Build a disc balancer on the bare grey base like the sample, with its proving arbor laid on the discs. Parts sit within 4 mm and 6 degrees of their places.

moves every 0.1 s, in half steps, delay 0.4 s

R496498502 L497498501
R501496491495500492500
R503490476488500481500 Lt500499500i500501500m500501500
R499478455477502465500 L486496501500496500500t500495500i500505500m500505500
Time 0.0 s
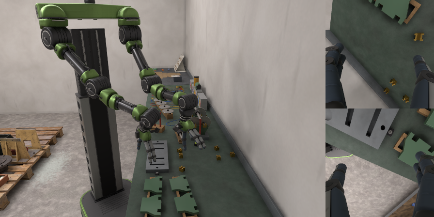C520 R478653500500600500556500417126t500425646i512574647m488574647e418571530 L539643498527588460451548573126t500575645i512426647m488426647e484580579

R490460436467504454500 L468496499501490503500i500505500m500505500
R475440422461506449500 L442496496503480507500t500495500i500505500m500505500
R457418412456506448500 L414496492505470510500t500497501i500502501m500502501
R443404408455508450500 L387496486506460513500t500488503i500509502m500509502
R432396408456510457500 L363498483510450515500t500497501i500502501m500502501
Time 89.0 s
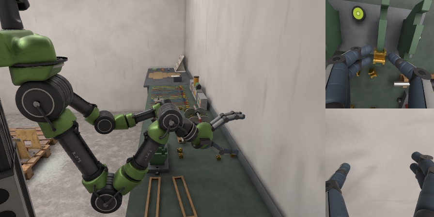C520 R565585417599502511502400501117t500433646i512566646m488567646e455632405 L501660556488599500495499600030t500524645i512477646m488477646e425614513

R463590499425430520500t500513500i500487500m500488500 L424410569487436436500
R461596500419426522500t500512500i500487500m500488500 L414410577485428428500
R462600501418424521500t500512500i500488500m500488500 L411412579484424425500
R462600501418422521500t500512500i500488500m500488500 L413412579484424425500
R464600502417424522500t500512500i500488500m500488500 L414412577484424425500
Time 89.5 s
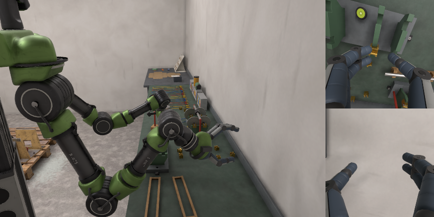C520 R561595417593516534505405530082t500449645i512548646m488549646e452633402 L497647561504600497481504598030t500524645i512477646m488477646e420617516

R463600503417424522500t500501500i500499500m500499500 L415412575484426425500
R465600504417424522500t500507499i500495499m500495499 L415412575484426425500
R462600505417424522500t500503500i500497500m500497500 L418414574484426425500
R464598506419424522500t500505500m500495500 L419414573484424425500
R464594506425430520500m500496501 L421414574485424424500
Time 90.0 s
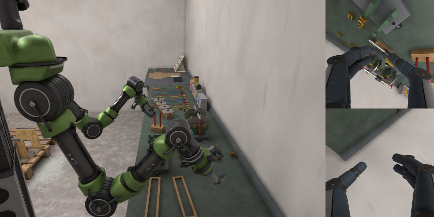C520 R552620418556562555484443580044t500469645i512529646m488531647e454633401 L479626579561579505441541570030t500524645i512477646m488477646e399627523

R468584507431436517500t500507498i500496499m500495499 L421414574485424424500
R474568505445450514500t500516495i500489497m500489497 L424414573485424424500
R482548503460462509500t500503500i500498500m500497500 L425414571484426425500
R488528500478480505500t500495502i500503501m500502501 L430420566486430431500
R494512499489490503500i500506502 L439430559489438437500
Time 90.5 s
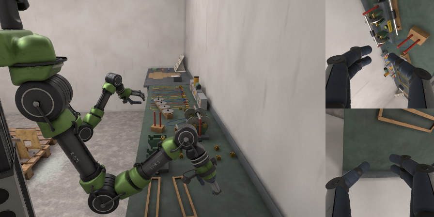C520 R545640419521592533447483583036t500473645i512526646m488527647e452633405 L464609594582545535445576534030t500524645i512477646m488477646e388631523

R498504499497498501500 L453444544490450450500
R498500499 L464458532494464464500
L478474517496478479500
hold
hold
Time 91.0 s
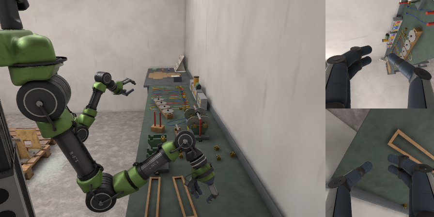C520 R541650419508599509428500569031t500476645i512524646m488524646e449634408 L449591610568510573482598503030t500524645i512477646m488477646e383633522

L498498499
hold
hold
L498498499
hold
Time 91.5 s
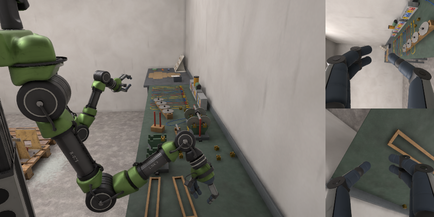C520 R541650419508599509428500569034t500474645i512525646m488525647e449634408 L444585615555502583499600498030t500524645i512477646m488477646e383632523

R499500497 L499498497
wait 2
B501501500
B502505499
B505511497
R499498502 B507518496
B511525495
B513531493
B516536492
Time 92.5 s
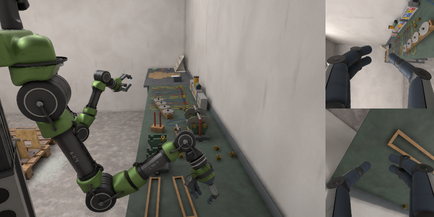C520 R541651419508599509428500569034t500474645i512525646m488525647e449634408 L445585615556502583499600499030t500524645i512477646m488477646e383632524

B518541491
B520546490
B522550488
B524554488
B526558487
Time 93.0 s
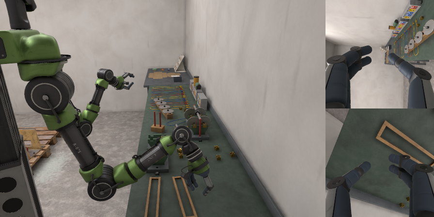C520 R538651432508599509429500571034t500474645i512525646m488525647e446634421 L447585630557502582499600498030t500524645i512477646m488477646e383632538

B527562486
B528565485
B530568485
B531569485
B531570484
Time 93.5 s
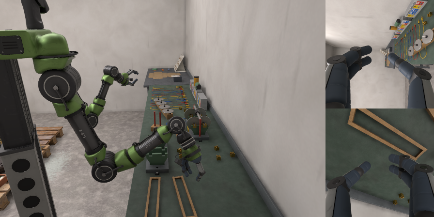C520 R534651457509599508433500574034t500474645i512525646m488525647e441634453 L452585660561502579499600498030t500524645i512477646m488477646e384632573

B531571484
B531571484
B531570484
B531569484
B530568485
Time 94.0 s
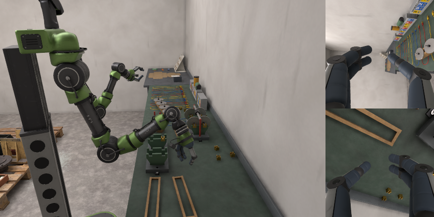C520 R530651487509599508437500578034t500474645i512525646m488525647e437634488 L460585694566502575499600498030t500524645i512477646m488477646e387632610

B529566485
B528564486
B527561486
B525557487
B523552488
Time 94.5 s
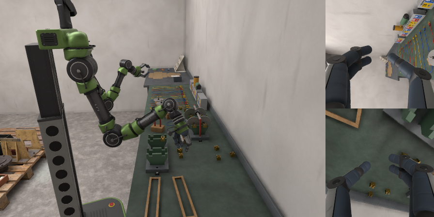C520 R528650514510599507441500581034t500474645i512525646m488525647e436634516 L468585724569502572498600498030t500524645i512477646m488477646e391632641

B521547490
B519543491
B516538491
B514533492
B511526494
